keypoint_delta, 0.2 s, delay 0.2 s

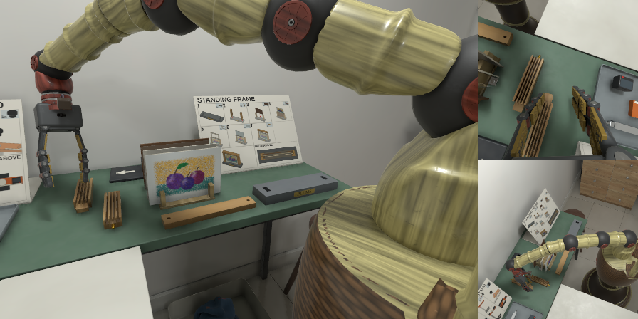R -420 278 589, 16 92 -35, -70 -14 -70, 62. Base. Camera 1163, 1 35 94, 100 -3 0

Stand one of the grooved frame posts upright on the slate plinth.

R498494508476510518518495491 B500500500
